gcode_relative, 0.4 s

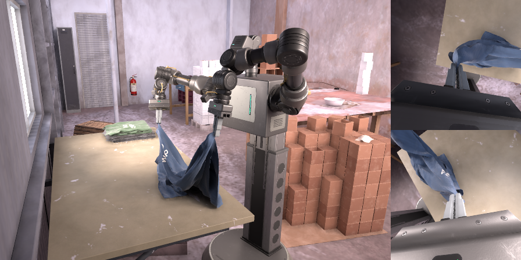R 406 -317 1068, 36 45 -82, 78 -62 0, 2. L 458 187 1128, 17 -2 -98, -26 -97 -3, 4. Base. Camera 1244 1032 1467, -60 -75 -27, -78 63 0

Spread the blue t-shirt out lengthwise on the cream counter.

T1 G91 G1 X1.4 Y-8.8 Z4.7 A0.1 B0.0 C-0.5 S0.0
T2 G91 G1 X3.6 Y3.9 Z8.3 A-0.5 B0.2 C0.0 S0.7
